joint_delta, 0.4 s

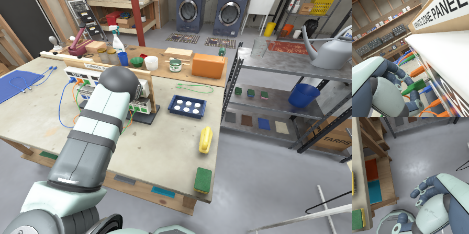R joints 167 43 4 92 34 -60 13, 461 -333 351, -19 80 -57, 59 -37 -72, 20, tips 14 17 91, 14 62 92, 5 37 62, -8 34 55. L joints 113 6 -23 75 40 -5 77, 579 573 198, 37 44 -82, 15 -90 -41, 3, tips 13 -27 90, 15 -47 91, 5 -38 52, -8 -36 47. Torso joints 826. Base. Head 21 48. Camera 128 27 678, 63 24 -74, 35 -94 0

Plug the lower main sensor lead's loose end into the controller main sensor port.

R494499502496498499501501t500500500i500500500m500500500r500500501 L483500499464503479493497t502489495i502511494m500501501r500501501 B500500500 E499500
